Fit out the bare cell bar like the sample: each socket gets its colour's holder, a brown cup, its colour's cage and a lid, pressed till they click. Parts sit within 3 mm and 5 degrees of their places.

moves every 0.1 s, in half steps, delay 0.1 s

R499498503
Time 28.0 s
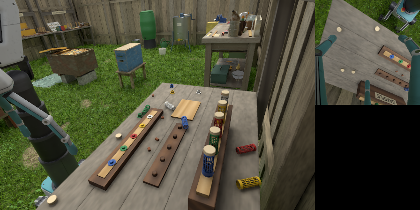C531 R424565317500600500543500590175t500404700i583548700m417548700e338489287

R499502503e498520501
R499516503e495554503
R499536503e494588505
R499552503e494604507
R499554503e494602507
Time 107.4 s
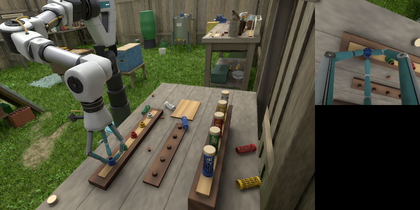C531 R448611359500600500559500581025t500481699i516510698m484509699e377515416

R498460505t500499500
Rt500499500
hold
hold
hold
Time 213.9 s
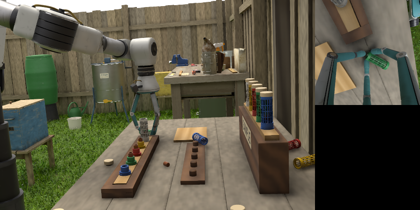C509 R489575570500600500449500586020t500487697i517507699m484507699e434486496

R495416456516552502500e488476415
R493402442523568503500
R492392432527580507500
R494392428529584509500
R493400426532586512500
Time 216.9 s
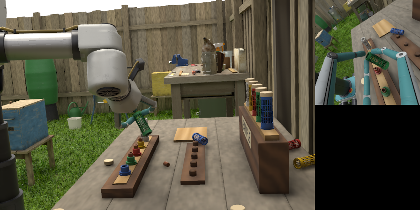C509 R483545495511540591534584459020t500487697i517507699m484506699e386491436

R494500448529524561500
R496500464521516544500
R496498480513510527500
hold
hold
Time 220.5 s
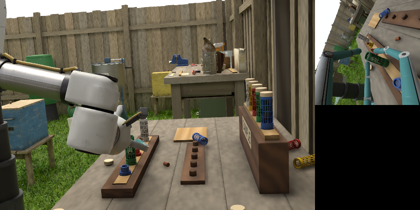C509 R478556480512528595499596472038t500475700i522513700m478513699e391495441

R498464504469490477500
R499456506454484467500
R499458506443476460500e462440450
R499466508437470457500t500503500i497499500m502499500
R499474510435466457500t500505500i496497500m504498500
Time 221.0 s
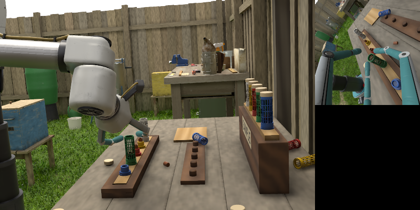C509 R478552480510552585522582447037t500476700i522513700m478513699e383487432

R499480510433462460500t500505500i496497500m504498500
R499482510433458462500t500505500i496497500m504498500
R501482510432454466500t500505500i495498500m504498500
R501484512432450470500t500505500i495498500m504498500
R503484512433448476500t500505500i495498500m504498500
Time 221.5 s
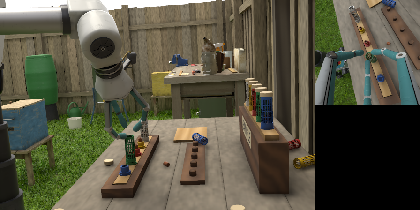C509 R478551480506583556556543429020t500485700i514508700m485509699e382479429

R502484514433444480500t500505500i496497500m504497500
R502486514434442484500t500505500i496497500m504497500
R502488514436440489500t500505500i496497500m504497500
R501490512439442493500t500505500i496498500m504498500e560484529
R501490510449452498500t500505500i495498500m504498500
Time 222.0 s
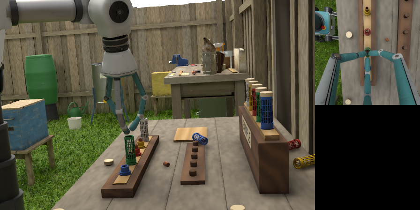C509 R478550479502598517584508446005t500493700i508504700m491505699e392476433

R501492508462464500500t500505500i495498500m504498500
R501494506476478501500t500503500i496497500m504498500
Rm504497500
Rt500503499i497497499m501499500
Rt500507497i492495496m506496497
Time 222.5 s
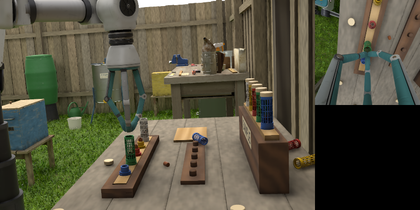C509 R479549479500600500592500460000t500495700i505504701m494504700e397474436

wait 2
R497504508t500506498i493495497
R496512517
R496522517
R495528513
R497532506
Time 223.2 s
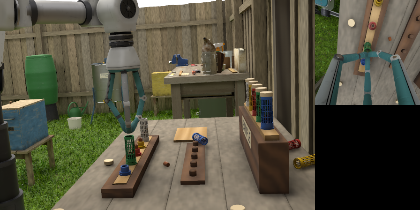C509 R478552480500600500592500460000t500496700i505504700m494504700e398476437

R494532503t500505498
R494530503i493496497
R494532501t500507498i492495497m507496498
R494532501t500510496i489493495m510494496
hold
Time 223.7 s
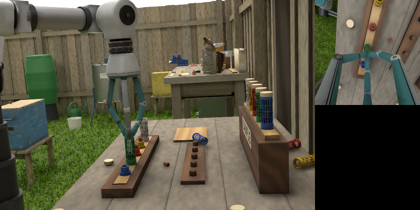C509 R478555481501600500592499460000t500496700i504503699m495503698e398477437

hold
Rt500510497
hold
hold
R494510501t500508497i491494497m508495498
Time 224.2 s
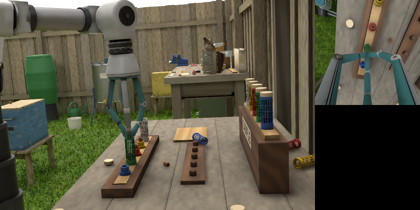C509 R478555481501600500592499460000t500496699i503503698m495503698e397477437

R494494501t500501499i498498499m502499500
R494492501t500492500i506502501m495503501
R494492501t500490500i509504501m492505501
Rt500491501m492505502
R494494503t500491502i508505502m492505503
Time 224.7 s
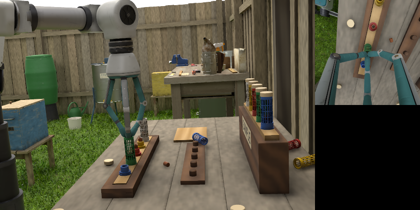C509 R478554480500600500592500460006t500491698i508504698m492504698e397477437

R494488503t500492502m492505503
R491480507t500492502i506504502m492505503
R477472527500498500500t500501500m495502501
R458468551500494500500t500499499i504502500
R433482578500490500500t500493500i506503500m495503499e489496491
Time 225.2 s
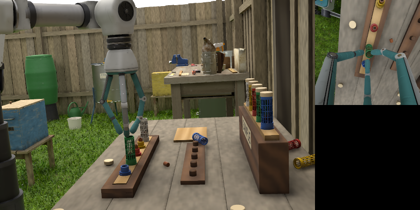C509 R475551483500600500592500461023t500484700i516509700m484509700e397476436

R419508594500486500500t500491500i506503499m495503499
R422552588500486500500
R436586572
R458594549500494500500
R474578531500496500500
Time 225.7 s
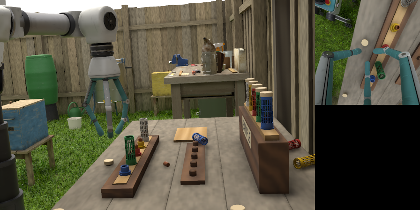C509 R463560498500600500595500468037t500475700i521512699m479512699e395481437

R484550518
hold
hold
hold
hold
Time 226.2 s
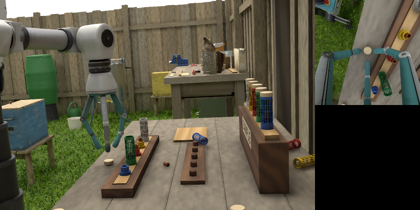C509 R461566500500600500595500469037t500475700i521512699m479512699e394485438

hold
hold
hold
R500498502
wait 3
R498512502
R498528502
R498544502
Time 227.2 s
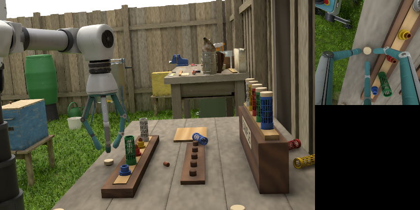C509 R461568500500600500595500469037t500475700i521512699m479512699e394485438

R498552502
R498544502
R500532502t500503500i498499500m502499500
R498518502t500505500i496498500m504498500
Rt500505500m504498500
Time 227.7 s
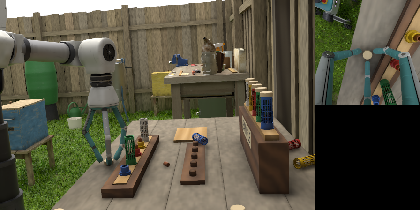C509 R461576500500600500595500469032t500478700i520511699m481511699e394489439

Rt500505500i496498500m504498500
Rt500505500i496498500m504498500
Rt500505500i496498500m504498500
Rt500506498i492495497m508495497
Rt500520492i475485489m526485489
Rt500533485i459476478m541476477
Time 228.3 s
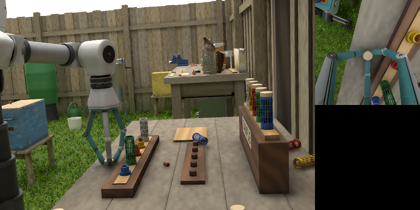C509 R461577500500600500595500469022t500483699i516509699m485509699e394489439

Rt500536483i455474474m545473473
Rt500534484i455474473m545473473
R500490502t500532485i455473473
R503478506e506486497
R512448519t500532486e518476502
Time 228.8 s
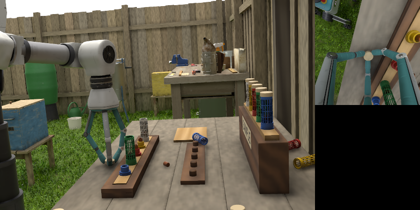C509 R461576500500600500595500469019t500487697i515510699m486510699e394489439

R522418534e535468510
R537388556e555462522
R549370573
R561372587
R568386601i454474473m546473472
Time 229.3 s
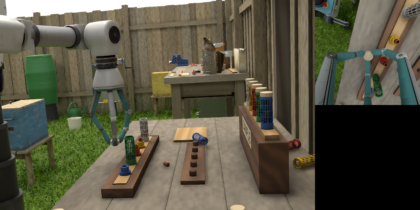C509 R467559508501600500595499469019t500487697i515510699m486510699e405482444

R580420615
R585452623
R575476608
R556488584500500500500
R532494551
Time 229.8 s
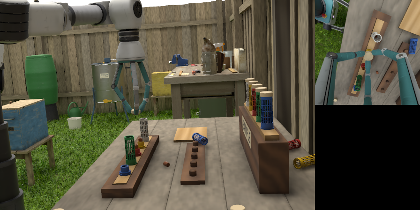C509 R483547529500600500595500469020t500487697i515510699m486510699e422479462

R515496526
Rt500531487
hold
hold
hold
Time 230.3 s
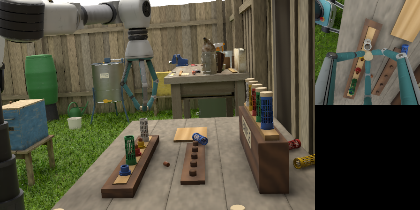C509 R486546533500600500595500469020t500487697i515510699m486510699e424479465

R495506509500500498500e500498500
R492516515i453474472m546474472
R490526521500500496500
R489534523500500496500
R492534519
R494528515
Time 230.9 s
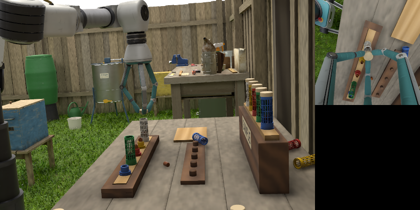C509 R485550536502600500595498469020t500487697i515510699m486510699e424481466

R497520508
R496512504t500523491i463480481m537479481
R498506502t500508497i487493495m513493495
Rt500499500i501500500m499500500
Rt500499500i501501500m499501500
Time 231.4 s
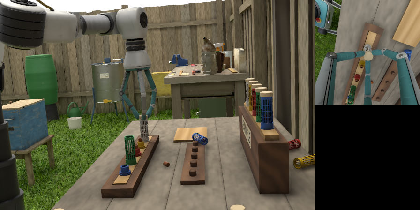C509 R484554537502600500595498469021t500486697i516510699m485510699e424483467

Rt500499500i501501500m499501500
Rt500499500i501501500m499501500
Rt500494500i504502500m495502500
Rt500490501i506503500m493503500
Ri505502500m495502500
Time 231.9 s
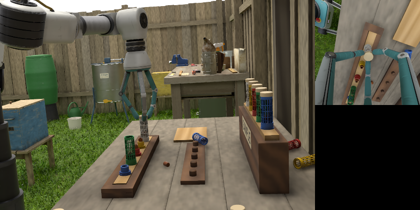C509 R484554537502600500595498469032t500480698i520513699m480513699e424483467

Rt500496501
Rt500498501
R498492502
R498484502
R498470502500498500500
R500460500500494500500t500503500i498498500m502498500
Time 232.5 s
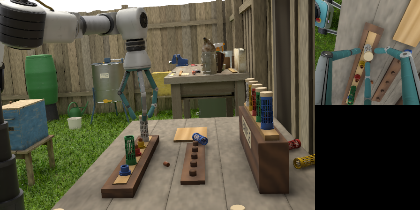C509 R484553537502600500595498469042t500473699i524514699m477514699e424482467

R504460496500482502500t500505500i496497500m504497500
R505466491498470502500t500505500
R507476489498466504500t500505500i496498500m504497500
R507484491500468504500t500505500i496498500m504497500
R505492495500478502500t500505500i496498500m504498500
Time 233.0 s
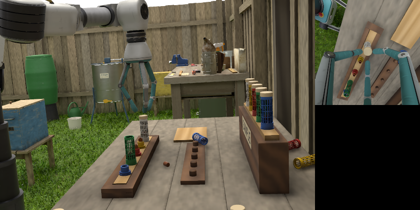C509 R485547535501600500599499483029t500480699i519511699m482510699e425479466

R502496498t500505500i496498500m504498500
Rt500505500i496498500m504498500
Rt500505500i496498500m504498500
Rt500505500i496498500m504498500
Rt500505500i496498500m504498500
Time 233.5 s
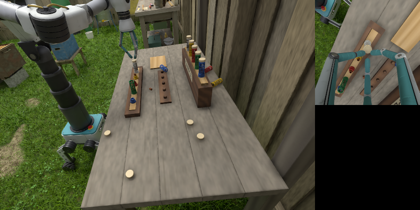C540 R449600481500600500600500506014t500488699i512507699m488507699e399532403

Rt500505500i496497500m504497500
Rt500505500i496497500m504497500
Rt500505500i496497500m504498500
R498498504i496498500m504498500
R494504510i496498500m505497500
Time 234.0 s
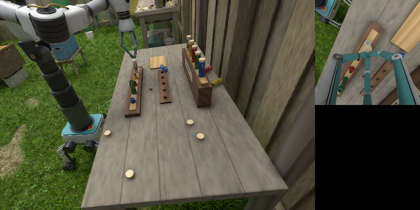C540 R449600481500600500600500506001t500495700i507504700m494504700e399532403

R489510516t500503499i498498499m503498499
R489520516t500507498i494496497m507496497
R491528512
R494532506
R496534502e496510498
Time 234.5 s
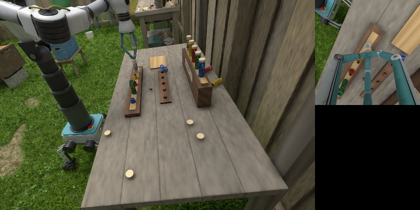C540 R448604483500600500600500506000t500496700i506504700m495504700e399534405

R496530500
R494536498t500510496i488492495m512492495
Rt500514494i482489492m518488492
R496534498t500515494m518488492
hold
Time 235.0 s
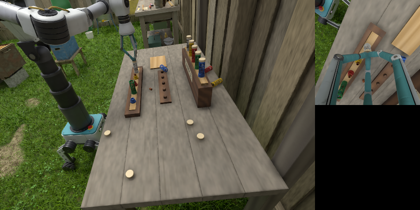C540 R448605483501600501600499506000t500498699i505504699m496504699e399534404

Rt500514495
hold
hold
R494524498
R494512498
R494488498
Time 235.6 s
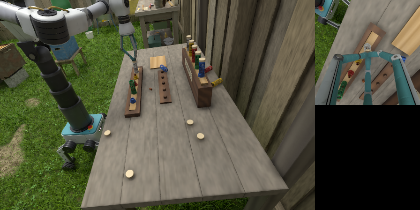C540 R447605483501600501600499506000t500498699i505504699m496504699e399534404

R496462498
R494440490t500505497i491494495m509493495
R493426478t500490500i506502499m494502499
R486448443t500480500i516508500m484508500
R482478405t500481501i516509501m484509501
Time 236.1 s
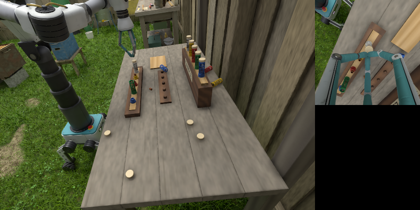C540 R447596479500600500600500506013t500486699i511506698m490506698e399530401

R477506371
R474522351e429498381
R471532341e419496378
R471534337
R471536337
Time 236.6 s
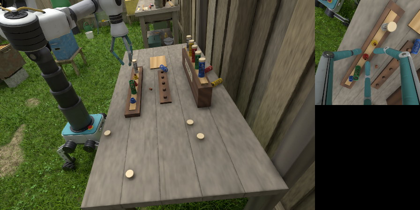C540 R442600451500600501600500506037t500476699i522512699m479513699e386529379

R473534337
R471536337
R471534337
R471536337e401476422
R473534337
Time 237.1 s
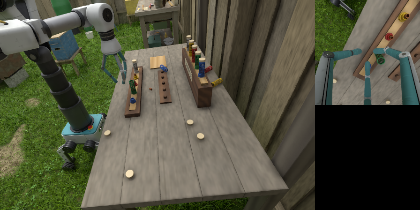C540 R437607419500600501600500506037t500476699i522512699m479513699e366528361

R471536337
R471536335
R471534335
R473534337
R473532341
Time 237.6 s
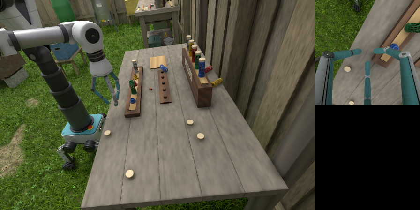C540 R432615387500600501600500506037t500476699i522512699m479513699e349523350

R472532349
R477524375
R484518409
R490508448
hold
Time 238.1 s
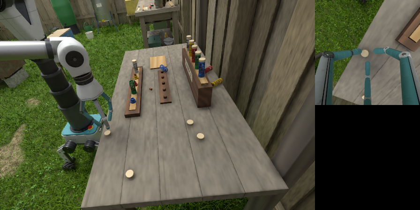C540 R428620364500600501600500506037t500476699i522512699m479513699e341521347

hold
hold
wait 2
R498512504
R498526504
R498544504e514512507
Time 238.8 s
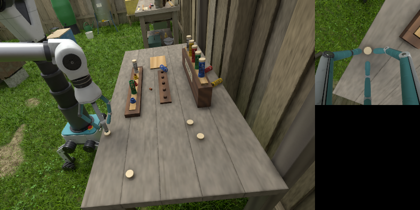C540 R427621363500600500600500506037t500476699i522512699m479513699e341521347

R498550502
R498544502
R498532502t500503500i498499500m502498500
R498518502t500505500i496498500m504497500
Rt500505500
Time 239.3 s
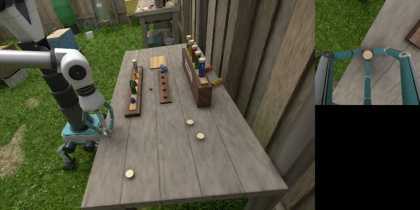C540 R427630363500600500600500506034t500477699i521512699m480512699e343524348

Rt500505500i496498500m504498500
Rt500505500i496498500m504498500
Rt500505500m504498500
Rt500506498i492495497m508495497
Rt500520492i475485489m526485488
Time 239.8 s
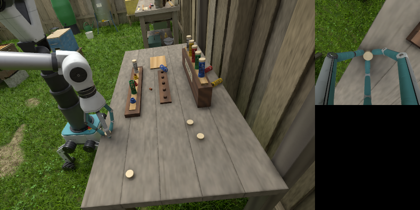C540 R428630363500600500600500506023t500484700i517510699m484509700e343524348

Rt500533485i459476478m541476477
Rt500536483i455473474m544474474
Rt500534484
R498492504
R500484506i456471474
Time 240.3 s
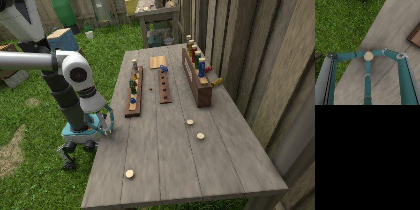C540 R427630363500600500600500506020t500487698i515511699m486509699e343524348

R507470522m544474474
R516458545
R529446577
R540440606
R547436626
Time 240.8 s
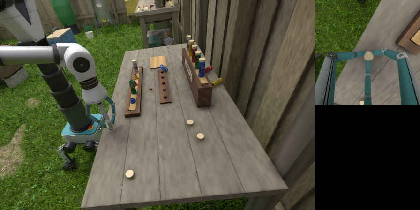C540 R431623372500600500600500506020t500487698i515511699m486509699e346524349

R550436636e573508533
R550436640
R550436642
R552436642
R552436642t500532486i455471473
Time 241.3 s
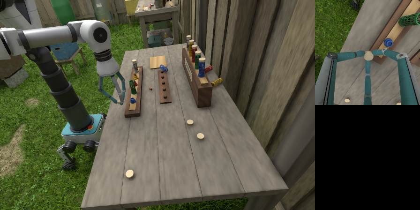C540 R442611399500600500600500506020t500487698i515511699m486509699e361526357

R550436638
R547440628e583498562
R538450604e568494553
R525464575
R514478545
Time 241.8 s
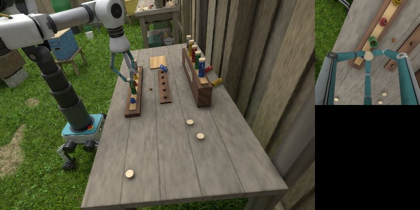C540 R451601421500600500600500506020t500486698i515511699m486509699e376526368

hold
hold
hold
hold
R494506506
R488514511
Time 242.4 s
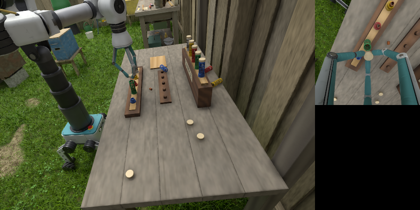C540 R452600424500600500600500506020t500486698i515511699m486509699e378526369

R483526515
R483532517
R487532513
R492528510i456470472m545475474
R496520504
